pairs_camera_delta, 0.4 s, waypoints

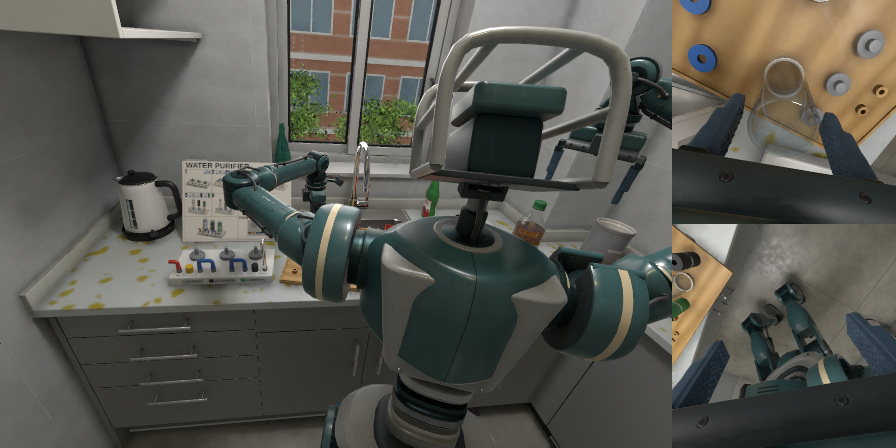R 505 -75 653, -7 86 50, 74 38 -56, 110. L -73 -16 1104, -7 86 50, 22 50 -83, 71. Base. Camera 686, 7 -86 -50

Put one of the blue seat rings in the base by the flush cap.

L: position x=+1 y=-46 z=-15 rotation rx=-0.3 ry=+1.4 rz=+1.7 grip=-15
